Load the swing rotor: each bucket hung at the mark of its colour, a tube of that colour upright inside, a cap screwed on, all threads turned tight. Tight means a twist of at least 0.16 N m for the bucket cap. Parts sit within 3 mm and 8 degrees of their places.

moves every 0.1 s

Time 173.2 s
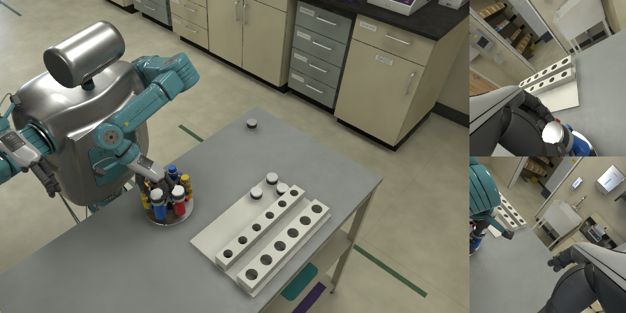C545 R385675405500600500582500443096t515488623i521606624m504606625e326674381 L445720432502600500403502523031t516476624i521430625m504430625e463659495

L500501501500547501500t502474492i499519495m501509498e542521526
L501501501500552500500
L501501500500555500500t501475493
L501501501500556500500t500477494i499517496m501507498
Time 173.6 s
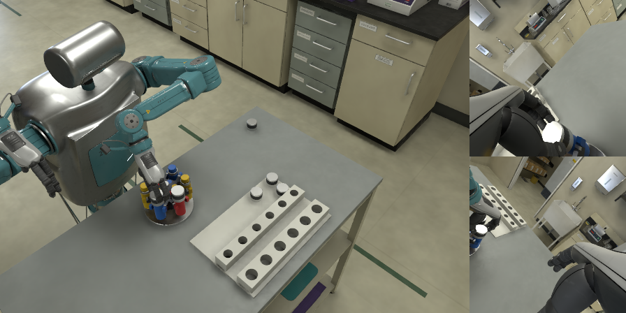C545 R386675405500600500583500444096t515488623i521606624m504606625e326674381 L445720432502600499443502582031t516477624i522430625m504430625e479667507

L501502501501555501500t500479494i499515496m500506498
L501502500501553501500t500481495i499513497m500505498
L501502500500550501500t500484496i499511497m500504498
L502501500499549501500t499485496m501504499
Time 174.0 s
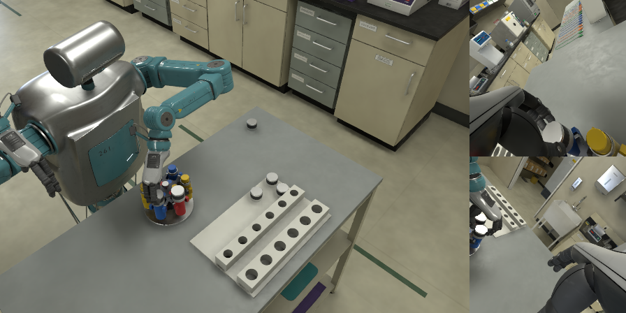C545 R385675406500600500582500443096t515488623i521606624m504606625e326674381 L445720432501600499516501599032t516477624i522430626m503430625e489677517

L502501499500549501500e502522496
L501502499500550500500t500483496i499513497m501505499
L500502499500553500500t500480495i499514496m501506498
L500501499501555501500e479515463
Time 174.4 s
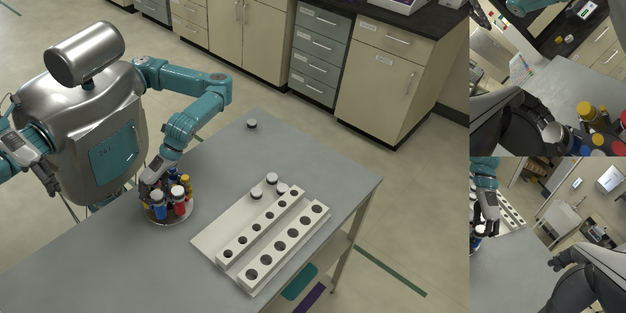C545 R385675406500600500582500443096t515488623i521606624m504606625e326674381 L445720432500600498578501562032t516477624i522430625m504430625e487687512

L500501499501556501500
L499502499500555501500t500479494i499515496e465490457
L499502499500553501500e458476458
L499501499500546500500t501478494m500506498
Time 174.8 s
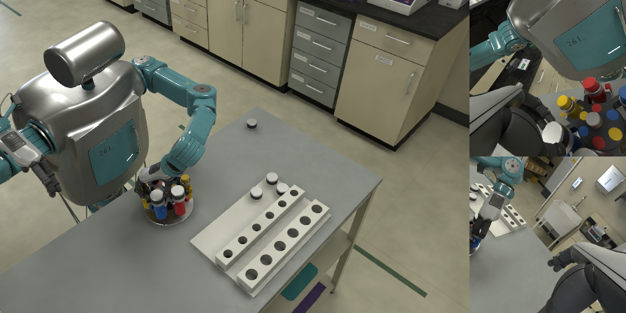C545 R386675406500600500582500443096t515488623i521606624m504606625e326674381 L445720432498600500599502488032t515477624i522431625m504430625e473683494

L498501499500537500500
L499501500500526500500t500487497i499508498m500504499
L499501500500513499500t500499500i500501500m501500500
Lt500501500i500499500m500499500
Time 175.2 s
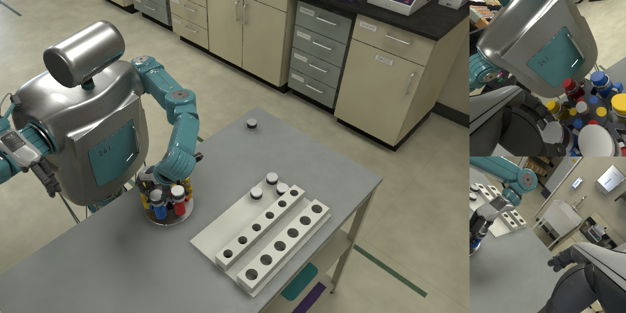C545 R385675405500600500582500443096t515488623i521606624m504606625e326674381 L445720432498600500587502451033t516478624i522430625m504430625e461682485

Lt500501500i500498500m500498500
Lt499501500i500498500m500497500
Lt500502500i500498500
hold
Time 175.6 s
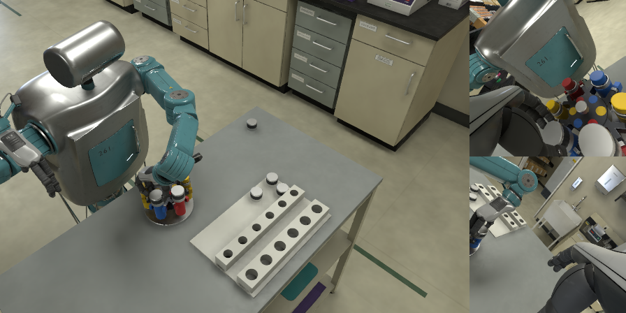C545 R385675405500600500582500443096t515488623i521606624m504606625e326674381 L445720432498600500587501451039t516481624i522427625m504427625e461682485

Lt500501500
Li500499500
hold
Lm500499500
Li499499500
hold
L500498500500495500500e505496502
L500495500500485500500m500499501e517495511
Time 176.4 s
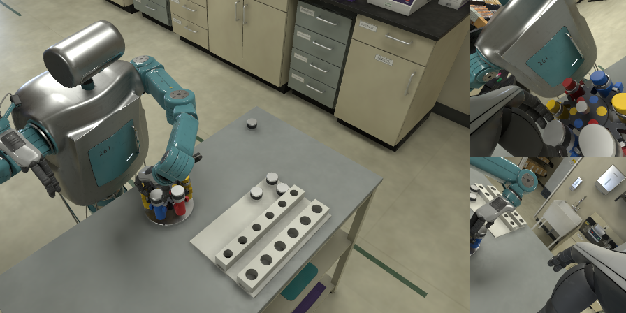C545 R385675405500600500582500443096t515488623i521606624m504606625e326674381 L445720432499600500588501453041t516481624i521425625m504426625e461681485

L501494500500473500500e530496522
L501495500500460500500e541497534
L501496501500450501500e546495545
L500497501499444501500e543491551
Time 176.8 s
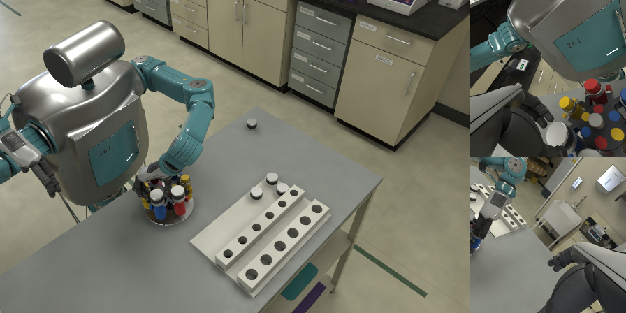C545 R386675405500600500583500443096t515488623i521606624m504606625e326674381 L445718432499600500600501505041t516481624i521425625m504425626e477679499

L500499501499443501500
L500500501499444501500e521474544
L499499500499447501500
L499498500499452501500e494451526
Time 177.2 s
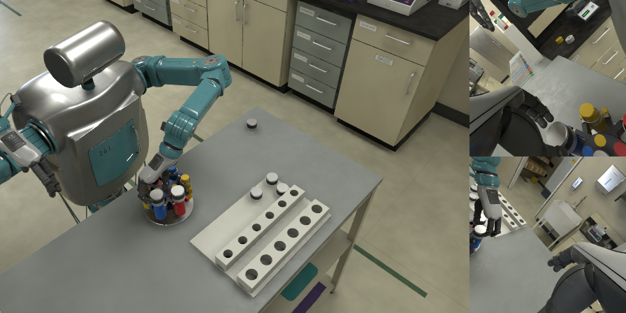C545 R386675406500600500583500443096t515488623i521606624m504606625e326674381 L445718432500600499564501576041t516481624i521425625m504425626e486669517

L499499500499456500500
L500500500499457500500
L499500500499458500500
L500499501500459501500
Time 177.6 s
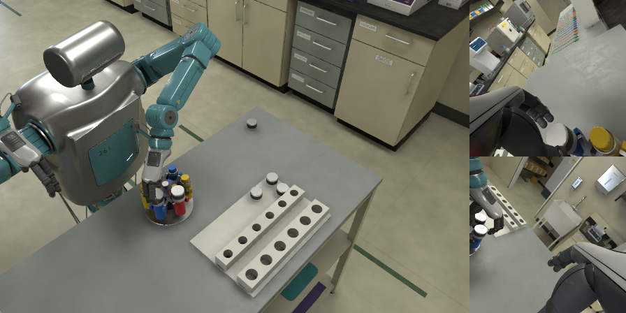C545 R386675405500600500582500443096t515488623i521606624m504606625e326674381 L445718432501600498506501600041t516481624i521425625m504425626e473645520

L500500501500456501500e466476487
L500500500500452500500e484499479
L500500498499448499500e491512471
L500499498499445500500e492523462
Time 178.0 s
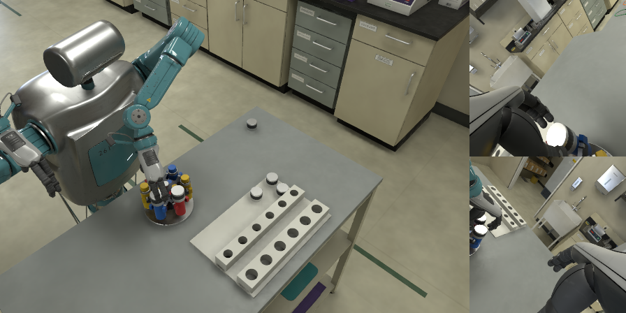C545 R386675406500600500582500443096t515488623i521606624m504606625e326674381 L445718432502600499442502581041t516481624i521425625m504425626e464641512

L499500499500445500500e493532458
L499502500500448500500e492538458
L498505501501457500500t500495500i500505500m500506500e492536465
L499508501501470500500e495531475
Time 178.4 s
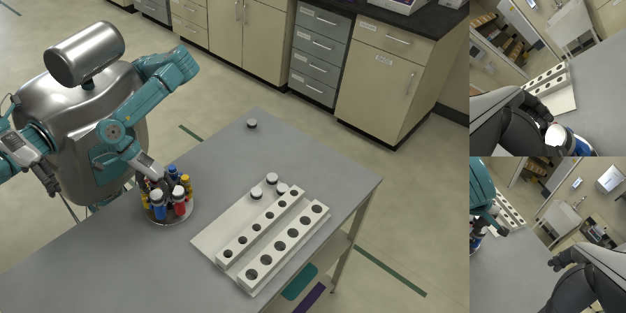C545 R386675405500600500582500443096t515488623i521606624m504606625e326674381 L445718432502600500402502521039t516480624i521427625m504426626e461655496

L499507501501483500500t500495500i500505500m500506500e497519486
Lt500496499m500502499e499508495
L499502501501505500500t501485497i500509498m500506498
L499502501500517500500t502475493i499515496m500509497
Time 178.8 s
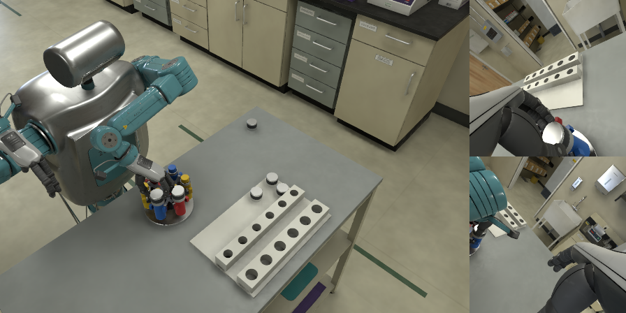C545 R385675405500600500582500443096t515488623i521606624m504606625e326674381 L445720432503600500400503509033t516477624i521430625m504429626e460660492

L500502501500530501500t502474492i499517495m500510496e526507516
L500502501501542501500i499517495m500511496
L501502500501550501500t501476493m501510497
L501501500500554500500t500477493i500515496
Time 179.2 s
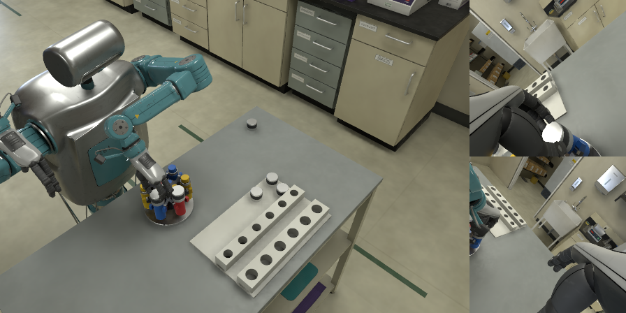C545 R385675405500600500582500443096t515488623i521606624m504606625e326674381 L445720432502600500421502561031t517476624i521431625m504430625e473662502

L501501501500556500500t499478494m501509498
L501502501501556501500t499479494i499513497m500508498
L501502500500554501500t499480495i499512497
L501501500500551501500t499482495
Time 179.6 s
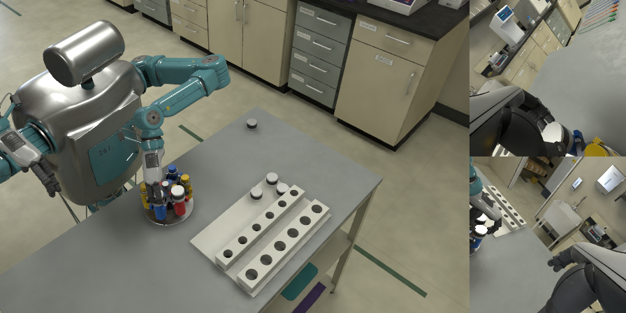C545 R385675406500600500583500443096t515488623i521606624m504606625e326674381 L445720432501600499489501599031t517476624i521430625m504430625e486671516

L502502500500548500500i500511497m501507498
L502502499500547501500t499483496
L502501499500547501500e501523493
L501502499500549501500t499481495
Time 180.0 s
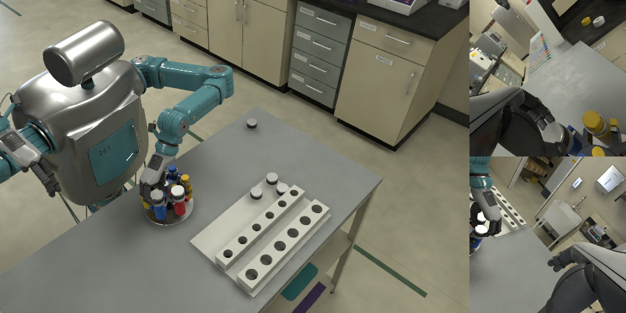C545 R385675406500600500582500443096t515488623i521606624m504606625e326674381 L445720432500600499555501584032t517477624i522431625m504430625e489681516

L501502498500553501500i499511497
L500501499500556501500e477514461
L500502499500556501500i499512497m500508498
L499502499500554501500t499480495e463487457
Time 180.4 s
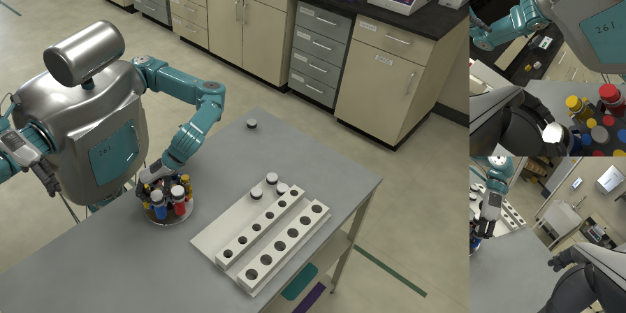C545 R386675406500600500582500443096t515488623i521606624m504606625e326674381 L445720432499600499598501520032t516477624i521431625m504430625e480687502

L499502499500551501500e457478458
L499501499500544500500e455482463
L498501500500535500500t499482496i500510498m501507498
L498501500500522500500t499492498i500504499m500503499
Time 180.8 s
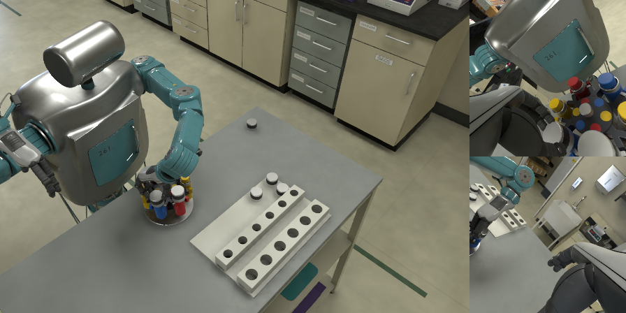C545 R385675405500600500582500443096t515488623i521606624m504606625e326674381 L445720432498600500591502458032t516477624i521431625m504430625e463681487

Lt500500499i500499500m500499500
Lt500501500
L500501500500501500500i500498500m500498500
Lt500501500i500497500m500497500
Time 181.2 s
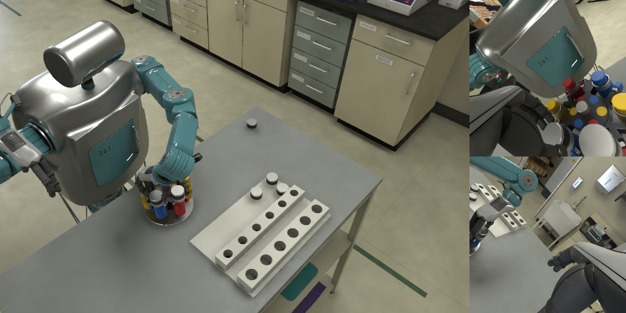C545 R386675405500600500582500443096t515488623i521606624m504606625e326674381 L445720432498600501587502451036t516480624i521430625m504429626e460681485

Lt500502500i500497500m500497500
hold
Lm500499500
Lt499500500m500498500
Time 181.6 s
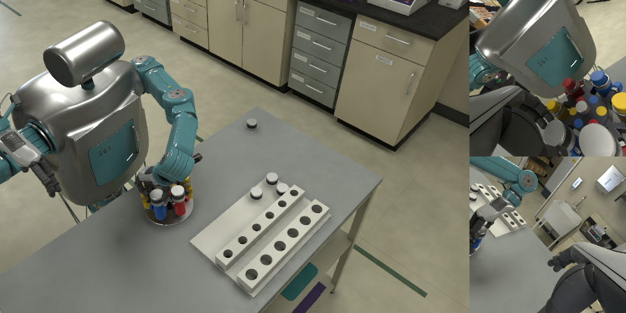C545 R385675405500600500582500443096t515488623i521606624m504606625e326674381 L445720432498600501587502450040t516482624i521427625m504426626e460681485

Li500499500m500499500
hold
hold
hold
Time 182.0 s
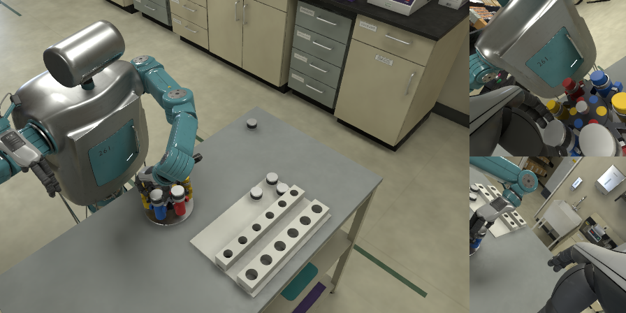C545 R385675405500600500582500443096t515488623i521606624m504606625e326674381 L445720432498600501587502451041t515482624i521426625m504425626e460681485

hold
L500497500500489500500e513495508
L500494500500477500500
L501494500500464500500
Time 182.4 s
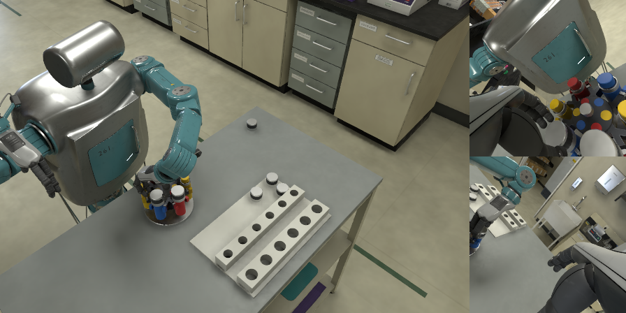C545 R385675405500600500582500443096t515488623i521606624m504606625e326674381 L445719432499600500594502465041t515482624i521426625m504425626e465679488

L501495500500453500500e545493543
L500497501500446500500e544488551
L500498501499443501500
L499499501499443501500e524474547
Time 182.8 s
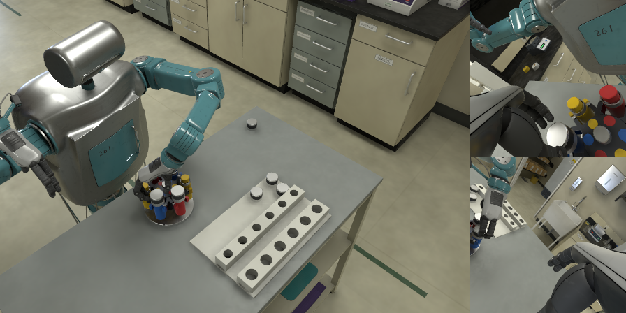C545 R386675405500600500583500444096t515488623i521606624m504606625e326674381 L445718432500600500593500538041t515482624i521426625m504425626e482675507

L499499500499444501500
L499499500499449501500e495450531
L499500501498453501500
L499500500499456501500e459434508
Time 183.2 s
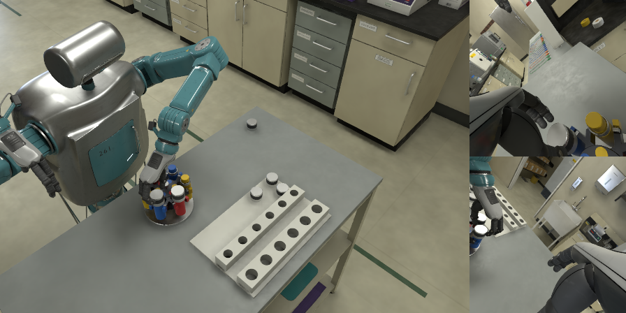C545 R386675405500600500582500443096t515488623i521606624m504606625e326674381 L445718432501600499541501591041t515482624i521426625m504425626e480655520

L498499500499458501500
L499499500500458500500
L500500501500458500500e427458487
L501500501500457500500e449480486
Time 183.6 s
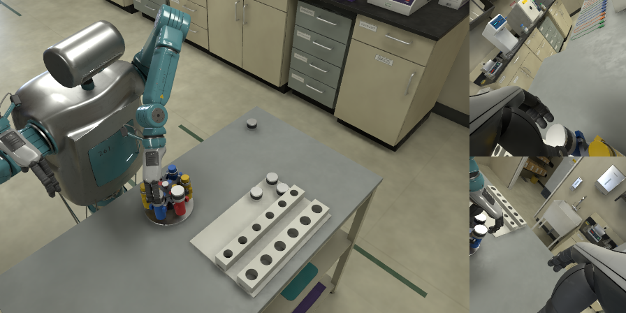C545 R385675405500600500582500443096t515488623i521606624m504606625e326674381 L445718432501600499481501598041t515482624i521426625m504425626e452631516

L501500500500455500500e474497484
L500500499499450500500e491510478
L499500498499446499500e501520470
L499501499500447499500e504528465
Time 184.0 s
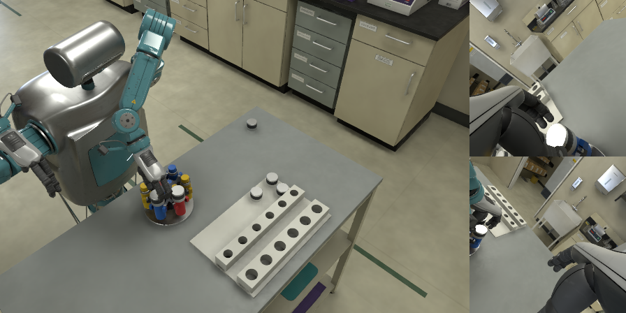C545 R386675405500600500582500443096t515488623i521606624m504606625e326674381 L445718432502600499421502561041t515482624i521426625m504425626e446633507

L499503500500451500500t500498500i500501500m500503499e504532464
L499506501500463500500t500495500i500504500m500506499e503529471
L499507501500476500500t500495500m500505500e503522480
L499506500501488500500t500495500i500504500m500504500
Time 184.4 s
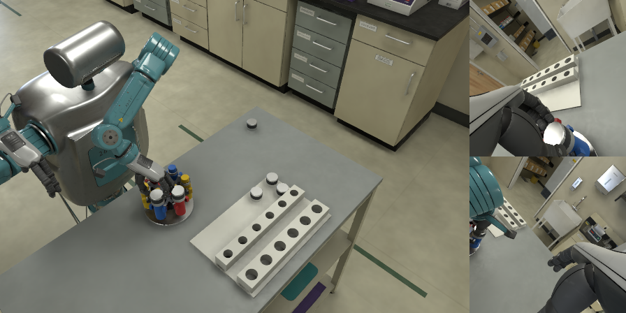C545 R386675405500600500582500443096t515488623i521606624m504606625e326674381 L445719432502600500401502510035t515479624i521428625m504429625e448645496

L499503500501497501500t500496499i500502500m500501500
L499502500500510501500t501485496i499508498m501504498e514504504
L500502501500522500500t502475493i499515496m501508497e531509510
L500502501501536500500t502473492i499518495m501510497e548519516
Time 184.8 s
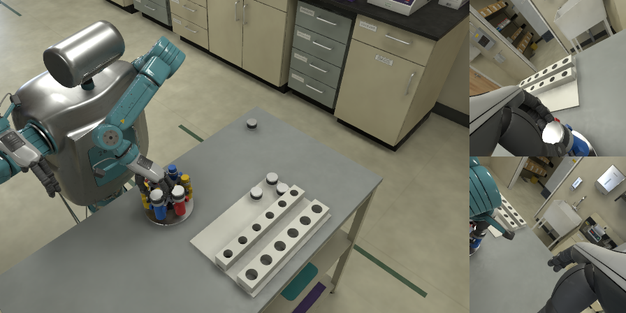C545 R385675405500600500582500443096t515488623i521606624m504606625e326674381 L445720432503600500402502521032t516476624i521429625m504429625e454647497

L500502500501546501500i499518495m500510497e561535521
L501502500500552501500m500511497e560536529
L501501500500555501500
L501501501500557501500i499516496m501509497
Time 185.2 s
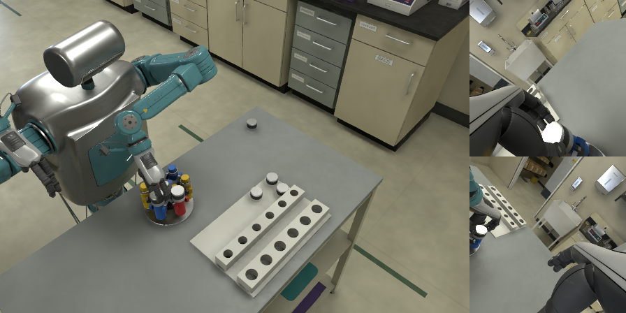C545 R386675406500600500583500443096t515488623i521606624m504606625e326674381 L445720432502600500440501580031t516477624i521430625m504430625e476660508

L501502500500557501500t501475492i500515496
L501502500499553501500t501477494i500514497m501508498
L501501500499550500500t501478494i500513497m500507498
L501501500499547500500
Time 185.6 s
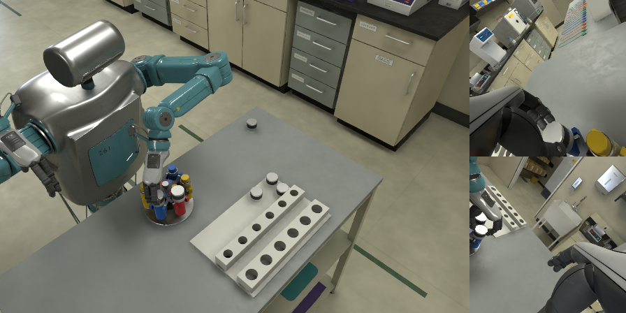C545 R385675406500600500583500443096t515488623i521606624m504606625e326674381 L445720432501600499513501599032t516477624i522430625m504430625e487671518

L501502499500546501500t500480495i499512497e506526498
L501502499500546501500t500481495i499511497
L501502498499550500500m501506498
L501502498499554501500e485524467
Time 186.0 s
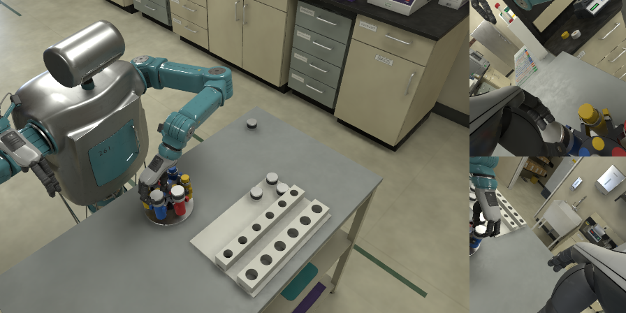C545 R385675406500600500582500443096t515488623i521606624m504606625e326674381 L445720432500600499573501569032t516477624i522430625m504430625e488682513

L500502499500556501500m501507498
L499502499500556501500t500479495i499513497e467502455
L499502499500554501500t500478494m500508498e460488456
L499501499499550500500i499513497
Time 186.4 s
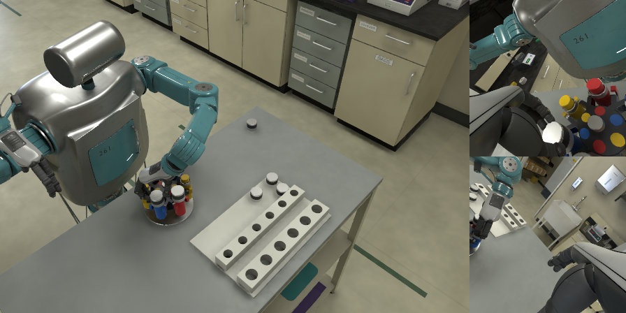C545 R386675405500600500582500443096t515488623i521606624m504606625e326674381 L445720432498600501600502496032t515477624i522430625m504430625e475683496

L499501499499542500500t501478494e456491464
L499502499500532500500t501483496i499509498m500506498
L499502499500518500500t500494499i500503499m500502499e476494487
Lt500501500i500499500m500499500
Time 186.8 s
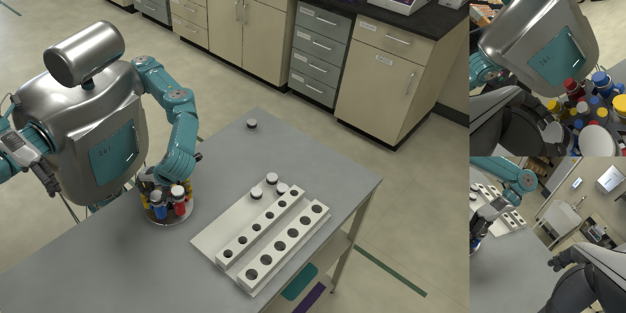C545 R385675405500600500582500443096t515488623i521606624m504606625e326674381 L445720432498600501588502452033t516478624i521430625m504430625e460681485

Li500498500m500498500
Lt499501499i500498500m500497500
Lt499501500i500497500m500497500
Lt499501500i500498500m500497500
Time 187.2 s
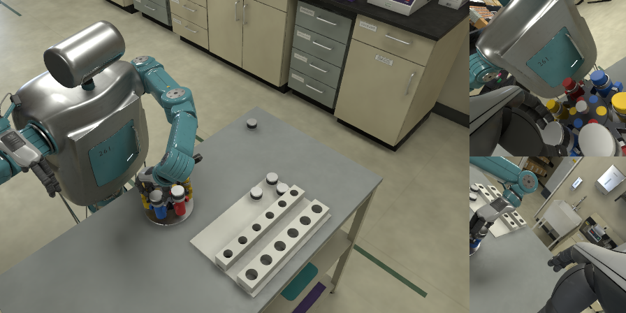C545 R385675405500600500582500443096t515488623i521606624m504606625e326674381 L445721432498600501587502451038t516481624i521428625m504427625e460680484

hold
hold
hold
L500496500500490500500
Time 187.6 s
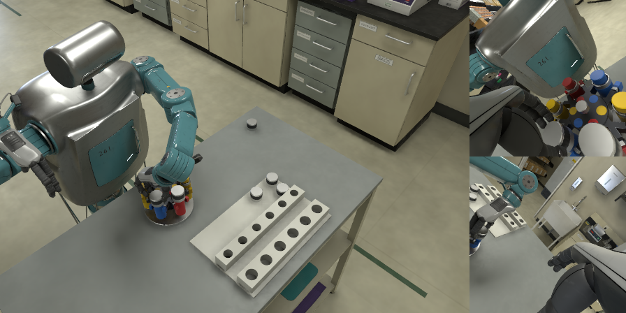C545 R385675405500600500582500443096t515488623i521606624m504606625e326674381 L445721432498600501588502452040t515481624i521426625m504425625e460680484

L500494500500477500500
L501494500499463500500
L501496500499452500500e547493544
L501497501500445500500i500499500e543487549
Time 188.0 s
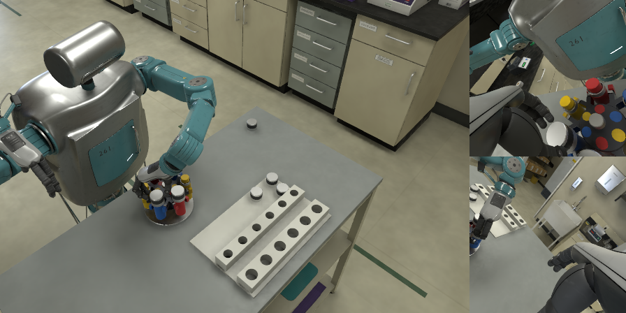C545 R386675405500600500583500443096t515488623i521606624m504606625e326674381 L445719432500600500600500509040t515481624i521426625m504425625e475678497

L500498501500443501500
L499499501499443501500e523473546
L500500500499444501500
L500500501499449501500e493448529
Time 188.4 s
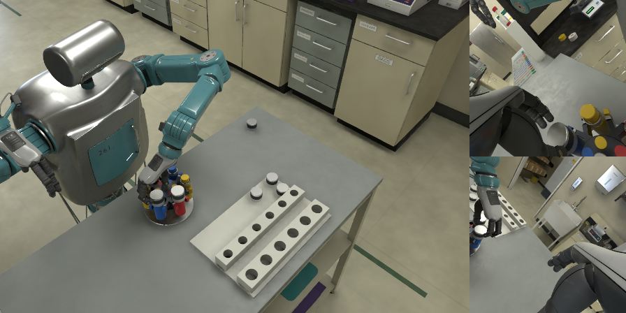C545 R386675406500600500582500443096t515488623i521606624m504606625e325674381 L445718432500600500561500579041t515481624i521425625m504425625e485667516

L499500501499454501500
L499499500499456500500
L499499500499458500500e438433496
L499499500500460500500
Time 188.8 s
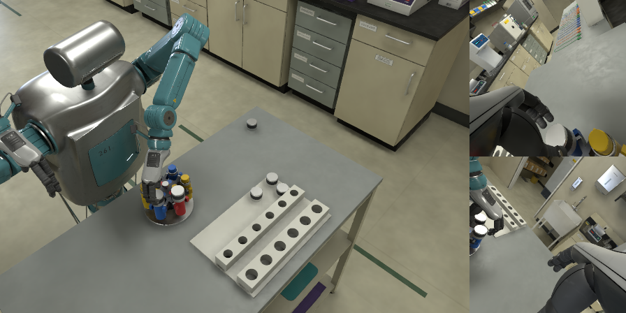C545 R385675406500600500582500443096t515488623i521606624m504606625e326674381 L445718432501600499503501600041t515481624i521425625m504425625e468640519

L501500500500459500500e430461487
L501503500500458500500e450482486
L501504500499460500500t500497500i500502500m500502500e474497485
L500505500499468499500t500495500i500507500m500504500e490504485
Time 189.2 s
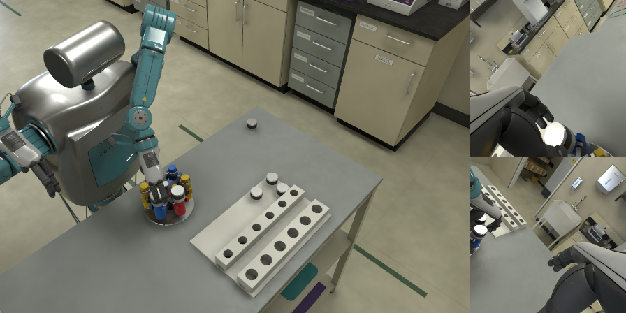C545 R386675405500600500583500443096t515488623i521606624m504606625e326674381 L445719432502600499448501585038t515480624i521427625m504427625e447630513

L499506500499478500500t500495500i500509500m500504500e497506487
L499505499500488500500t500501500i500498500m500504500e499505492
L500503500500499500500m500504500e505504498
L500501500500519500500t501489498i499507499m501502500e535511509
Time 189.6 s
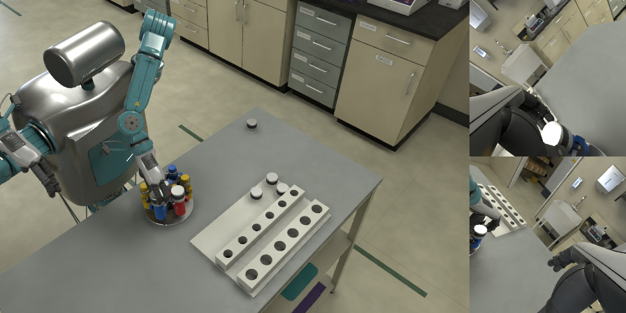C545 R385675405500600500582500443096t515488623i521606624m504606625e326674381 L445721432502600499439502580037t515480624i521427625m504430625e447632510

L499500500500533500500t502479495i499514497m501504498e560523517
L501501501500526500500t500486497i500510498m501503498
Lt500485497i500510498m500505498
Lt500482496i499512498m500506499
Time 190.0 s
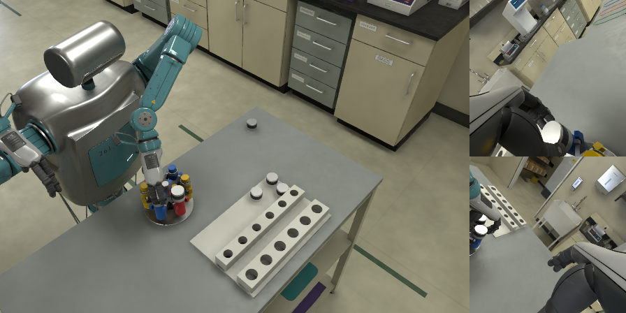C545 R385675405500600500582500443096t515488623i521606624m504606625e326674381 L445721432502600498465502594032t516477624i522430625m504429625e463638515

Lt500481495i499513497m500506498
L500500500500500501500t501481495m500507498
Lt501480495i499514496
L500500500500502500500t501479494e506504501
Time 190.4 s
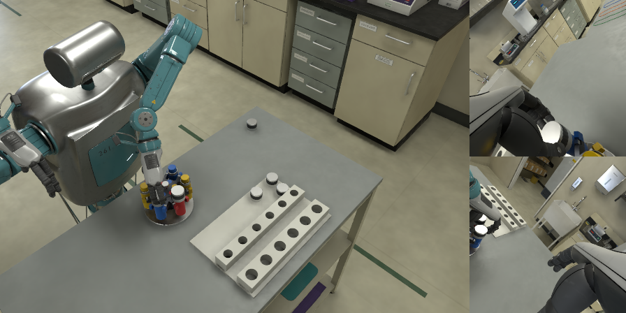C545 R385675405500600500582500443096t515488623i521606624m504606625e326674381 L445721432501600498465502594032t515477624i521430625m504429625e463639515

L500500500500512500500i499515496m501507498e521515505
L501500500500523500500t501478494m501508498
L502500500501532500500
L501500499500538500500t501476493i500516495m500508497e540543510
